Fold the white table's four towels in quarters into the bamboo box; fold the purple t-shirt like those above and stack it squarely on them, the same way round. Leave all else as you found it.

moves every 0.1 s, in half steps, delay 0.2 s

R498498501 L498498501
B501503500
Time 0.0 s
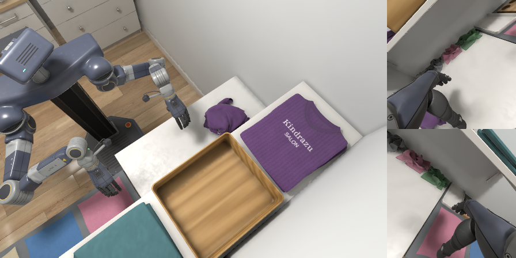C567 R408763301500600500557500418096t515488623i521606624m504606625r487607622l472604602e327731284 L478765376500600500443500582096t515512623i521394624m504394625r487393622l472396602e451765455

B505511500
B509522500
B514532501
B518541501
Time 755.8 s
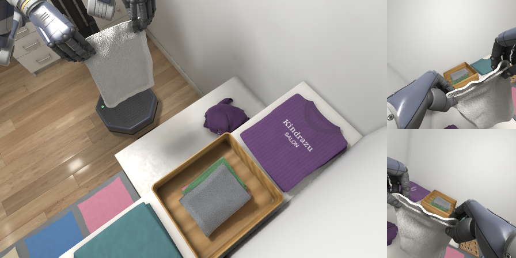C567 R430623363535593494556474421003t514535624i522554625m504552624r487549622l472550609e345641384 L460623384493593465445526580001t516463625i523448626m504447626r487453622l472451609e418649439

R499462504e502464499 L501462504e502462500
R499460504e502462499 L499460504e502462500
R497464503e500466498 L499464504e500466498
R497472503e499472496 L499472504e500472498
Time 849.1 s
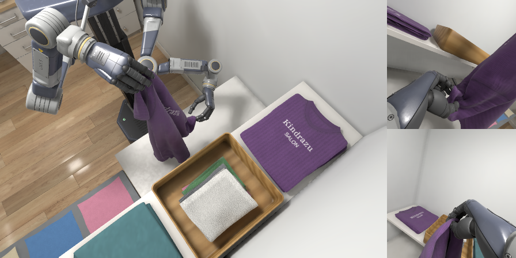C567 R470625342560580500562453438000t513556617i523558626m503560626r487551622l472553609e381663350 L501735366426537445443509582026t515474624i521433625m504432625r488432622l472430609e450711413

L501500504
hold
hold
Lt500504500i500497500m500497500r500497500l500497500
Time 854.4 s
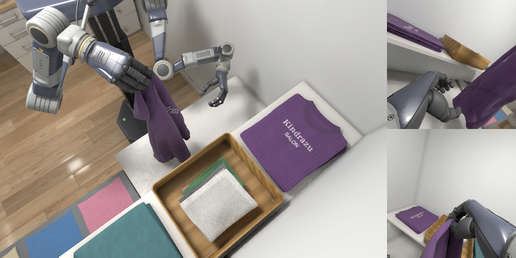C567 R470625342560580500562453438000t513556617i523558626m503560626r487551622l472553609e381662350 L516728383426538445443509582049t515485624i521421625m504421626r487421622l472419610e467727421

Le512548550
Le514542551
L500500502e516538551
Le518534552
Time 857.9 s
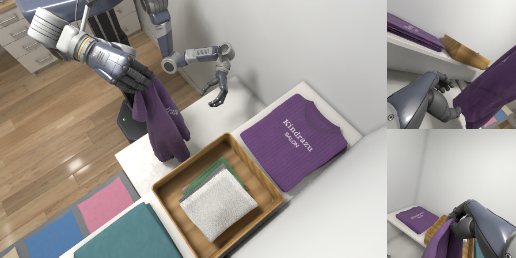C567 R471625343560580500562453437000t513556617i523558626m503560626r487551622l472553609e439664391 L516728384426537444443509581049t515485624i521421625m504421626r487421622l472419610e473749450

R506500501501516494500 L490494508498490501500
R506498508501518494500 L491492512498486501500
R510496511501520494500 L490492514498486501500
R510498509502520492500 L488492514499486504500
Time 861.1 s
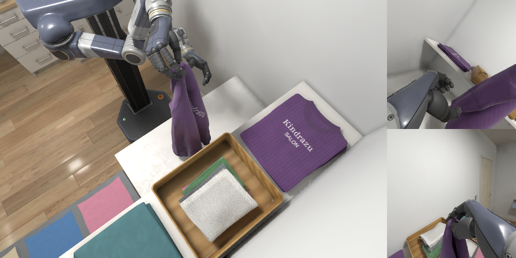C567 R493625347552561440450464421000t514555618i523558626m503560626r487551622l472552609e446674408 L504716399488521403401500512049t515485624i521421625m504421626r487421622l472419610e452754506

R498498501500502500500
R496498501500502500500 L496498501
hold
hold
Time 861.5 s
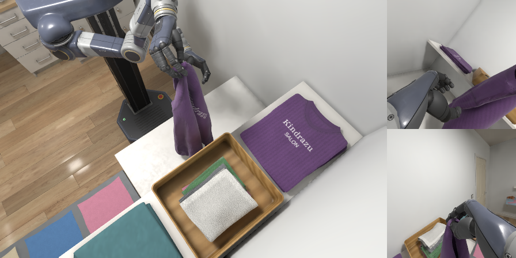C567 R494625347550560438446466423000t514555618i523558626m503560626r487551622l472552609e446673408 L504716400491521403400500509049t515485624i521421625m504421626r487421622l472419610e452753507

hold
hold
L496498499500498500500
R494498501
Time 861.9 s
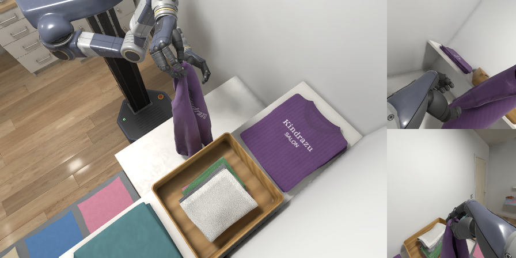C567 R494625347550560438446466423000t514555618i523558626m503560626r487551622l472552609e446673408 L504715400491521403400500509049t515485624i521421625m504421626r487421622l472419610e452753507

R492498498
hold
hold
hold
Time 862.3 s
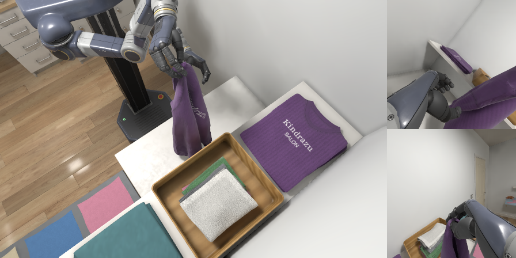C567 R494625347550560438446466423000t514555618i523558626m503560626r487551622l472552609e446673408 L504715400492521403400500508049t515485624i521421625m504421626r487421622l472419610e452753507

L496500501
hold
hold
hold
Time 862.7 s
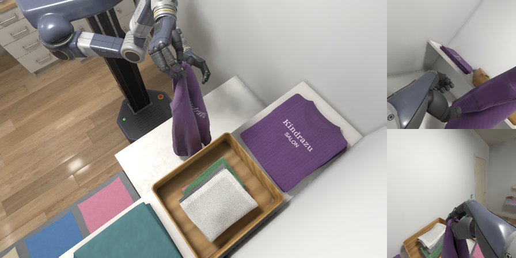C567 R494625347550560438446466423000t514555618i523558626m503560626r487551622l472552609e446673408 L504716400492521403400500508049t515485624i521421625m504421626r487421622l472419610e452753507

hold
hold
hold
hold
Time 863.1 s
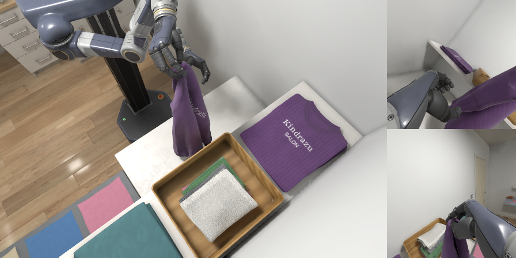C567 R494625347550560438446466423000t514555618i523558626m503560626r487551622l472552609e446673408 L504716400492521403400500508049t515485624i521421625m504421626r487421622l472419610e452753507

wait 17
L492498498500498500500
L489498493500494502500
L484498490498486501500
L479500485498480501500
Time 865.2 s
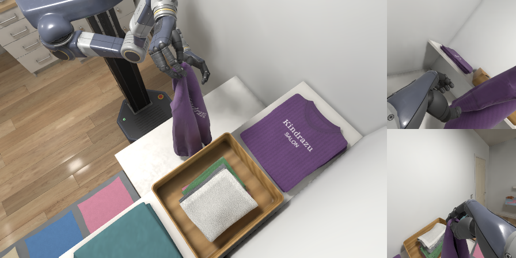C567 R494625347550560438446466423000t514555618i523558626m503560626r487551622l472552609e446673408 L503715399494521402400499506049t515485624i521421625m504421626r487421622l472419610e452754506

L474498481497476503500
L472496479497472503500
L473496477495470503500
L471496476495470503500i500501500m500501499r500501500l500501500
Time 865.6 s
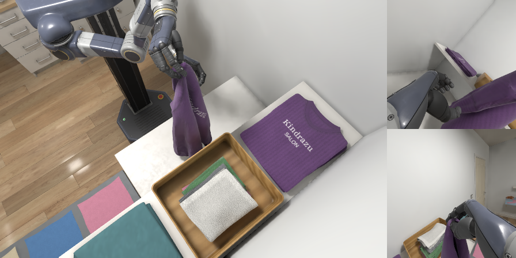C567 R494625347550560438446466423000t514555618i523558626m503560626r487551622l472552609e446673408 L499715395511519402401497488049t515485624i521421625m504421626r487421622l472419610e455756501

L471496476495470503500
L471496476496470501500t500499500m500501500
L473496477498472501500
L473496477497472503500
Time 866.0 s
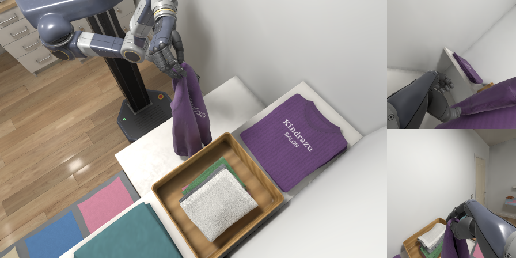C567 R494625347550560438446466423000t514555618i523558626m503560626r487551622l472552609e446673408 L494715389533516407406494466048t515485624i521422625m504422625r488421622l472419609e460758484

L471496476497470505500
L471498476497470503500t500499500
L471498476497472503500
L473498477495472503500e476480428
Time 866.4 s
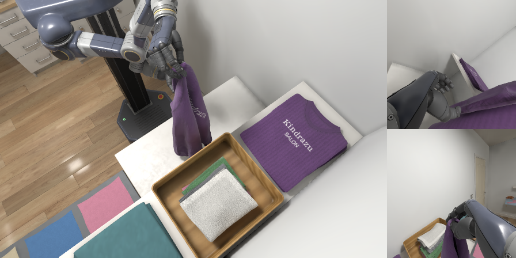C567 R494625347550560438446466423000t514555618i523558626m503560626r487551622l472552609e446673408 L489714384553514416416490446047t515484624i521422625m504422625r488421622l472419609e459756466

L476496480497474503500
L480496483497478503500t500499500r500501500l500501500
L484496488498486501500t499500500i500501500m500501500e477484468
L489498493500492502500e479492485
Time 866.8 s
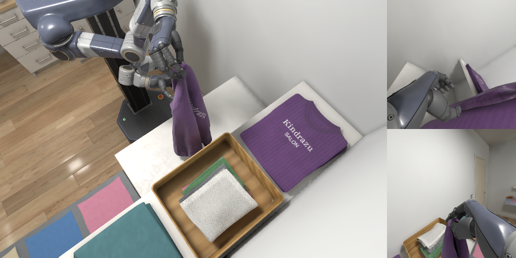C567 R494625347550560438446466423000t514555618i523558626m503560626r487551622l472552609e446673408 L485714380568513428429487431047t515484624i521422625m504422625r488421622l472420609e455752451

Le489496493
hold
hold
hold
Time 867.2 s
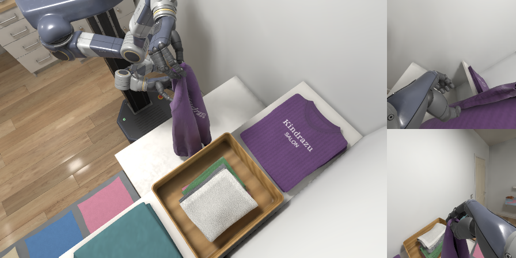C567 R494625347550560438446466423000t514555618i523558626m503560626r487551622l472552609e446673408 L484713379571514431432486428046t515484624i521423625m504423625r488422622l472420609e452751449

hold
hold
R497498503 L500500502
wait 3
L500498498
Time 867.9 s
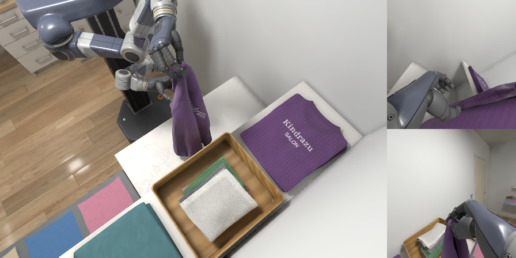C567 R494625347550560438446466423000t514555618i523558626m503560626r487551622l472552609e446673408 L484714379570514430432486428046t515484624i521423625m504423625r488422622l472420609e452751450

L502500492t500501500i500499500m500499500r500499500l500499500e490498498
L506500485e484496496
L511500480500498500500t500502500i500498500m500498500r500498500l500498500e485494492
L514502475e491492487
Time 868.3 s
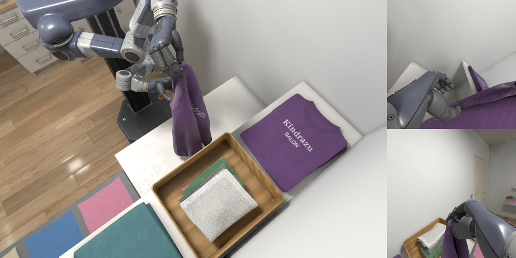C567 R494625347550560438446466423000t514555618i523558626m503560626r487551622l472552609e446673408 L485714377570514430432486428046t515484624i521422625m504422625r488422622l472420609e451751450

L517504473t501502500i500498500m500498500r500498500l500498500
L519502472
L521502472
L522504477t500501500
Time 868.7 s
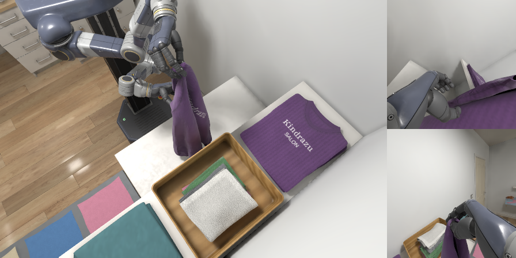C567 R494625347550560438446466423000t514555618i523558626m503560626r487551622l472552609e446673408 L489715370571514431433486428051t515486624i521420625m504420625r487420622l472417610e449749446

L524502479
L521502481
L520504484
L515502491
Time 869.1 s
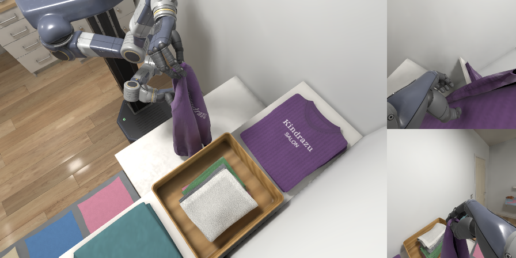C567 R494625347550560438446466423000t514555618i523558626m503560626r487551622l472552609e446673408 L495715365571514431433486428052t515487624i521420625m504420625r487419622l472417610e451747443

L507500496
hold
hold
Lt500499500r500503500l500503500
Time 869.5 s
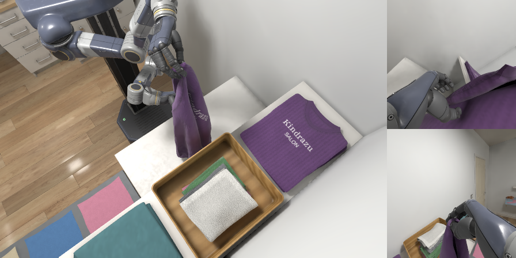C567 R494625347550560438446466423000t514555618i523558626m503560626r487551622l472552609e446673408 L498716363571514431432486428052t515487624i521420625m504420625r487419622l472417610e451747443

Lt500493500i500503500m500502500r500506500l500506500
Lt500497500i500502500r500502500l500502500
Lt500491499i499505500m501503500r500504500l500504500
Lt500499500i500503500m500503500r500501500l500501500
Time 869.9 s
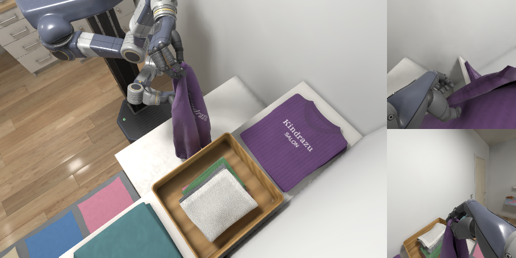C567 R494625347550560438446466423000t514555618i523558626m503560626r487551622l472552609e446673408 L497716363571514431432486428046t515483624i521422625m504421625r488423622l472422610e451747443

Lt500496500m500502500r500504500l500504500
Lt500490498i500506499m500504499r500504500l500504500
Lt500499500i500501500m500501500r500504500l500504500
Lt500492499i500505500m500503500r500504500l500503500
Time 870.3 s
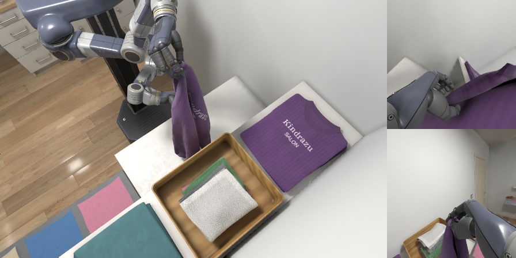C567 R494625347550560438446466423000t514555618i523558626m503560626r487551622l472552609e446673408 L497716363571514431432486428037t515477624i521426625m504424625r488427622l472425610e451747443

Lt500505501i500500501r500499500l500498500
Lt500497500i500502500r500502500l500502500
Lt500503501i500501500m500503500r500500499l500501500
Lt500497500i500503500m500501500r500504500l500505500
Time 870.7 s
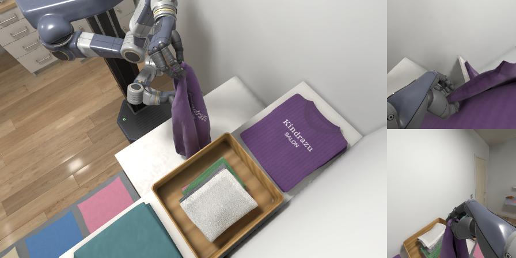C567 R494625347550560438446466423000t514555618i523558626m503560626r487551622l472552609e446673408 L497716363571514431432486428032t515475624i521429625m504427625r488429622l472426610e451747443

Lt501489498i500507499m500503500r500504500
Lt500499500i500501500m500501500
Lt500492498i500504499m500504499r500503500l500503500
Lt501486496i499508498m500506499r500503500l500503500
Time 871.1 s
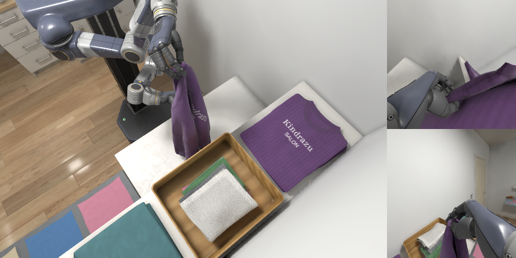C567 R494625347550560438446466423000t514555618i523558626m503560626r487551622l472552609e446673408 L497716363571514431432486428021t516468623i521434625m504430625r488434622l472431610e451747443

Lt502481494i499511497m500506498
Lt501485495i500509498m500506499r500502500l500503500
Lt501491497i500506499m500505499r500503500l500504500
Lr500503500
